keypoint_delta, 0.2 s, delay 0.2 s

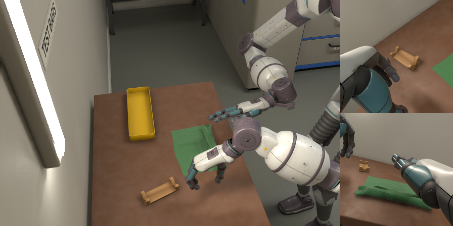R 236 1018 1055, -39 84 -38, -91 -42 1, 36, tips 76 126 92, 37 176 121, 6 189 126. L 87 986 791, 0 100 0, 99 0 15, 56, tips 21 -20 154, 30 -96 154, 6 -96 155. Base. Camera 1897, -3 65 76, 100 4 0

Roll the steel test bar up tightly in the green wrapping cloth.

R505534482496499501504503501t494502499i500501499m500500499 Lt500500500i500500500m500500500 B500500500
